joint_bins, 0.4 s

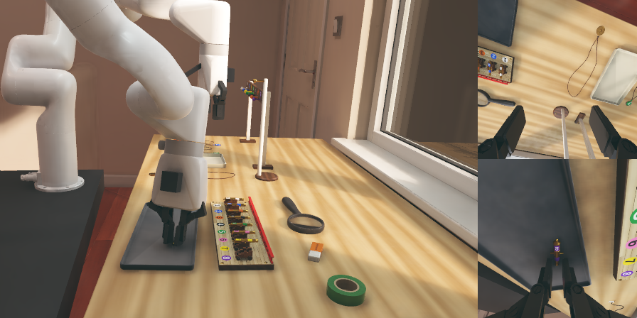R joints 102 23 -58 134 19 50 -33, 346 -79 34, -12 -23 -97, 88 -47 0, 15. L joints 91 -42 -69 127 -40 75 -127, 467 274 211, 0 0 -100, -21 98 0, 89. Camera 293 -813 392, 22 94 -27, 98 -21 5

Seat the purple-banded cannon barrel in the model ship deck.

128 128 128 128 128 128 128 2 128 128 128 128 128 128 128 255
